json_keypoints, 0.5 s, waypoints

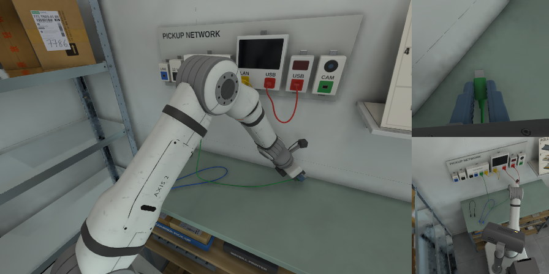R 699 -250 41, 48 -46 -75, -69 -72 0, 15. Base. Camera 44 -264 549, 72 50 -49, 55 -83 -4
{"arm": {"points": [641.3, -194.9, 130.7, 711.0, -237.6, 41.2, 686.9, -262.6, 41.1]}, "base": [0.0, 0.0, 0.000]}

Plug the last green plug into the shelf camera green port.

{"arm": {"points": [518.3, -257.4, 255.6, 600.6, -275.8, 169.7, 592.9, -294.2, 168.6]}, "base": [0.1, 0.0, 0.000]}
